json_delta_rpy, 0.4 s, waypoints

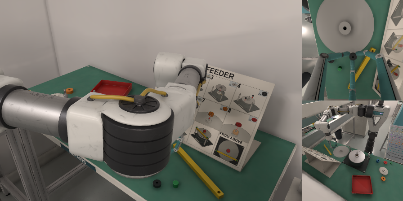R 470 -408 57, -1 0 -100, 87 -49 -1, 21, tips 0 -16 199, 15 9 199, -15 8 199. Base. Camera -65 -774 627, 67 53 -51, 62 -78 0

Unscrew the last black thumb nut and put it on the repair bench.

{"arm": {"position": {"x": -13.0, "y": -58.5, "z": -38.5}, "rotation": {"roll": -0.3, "pitch": -0.4, "yaw": -20.9}, "grip": 0.03, "thumb": {"thumb_x": 0.0, "thumb_y": 3.0, "thumb_z": -1.0}, "index": {"index_x": -6.0, "index_y": -3.1, "index_z": -2.0}, "middle": {"middle_x": 7.0, "middle_y": -2.0, "middle_z": -3.0}}, "base": {"forward": -0.1, "left": 0.0, "turn_left": 0.0}}
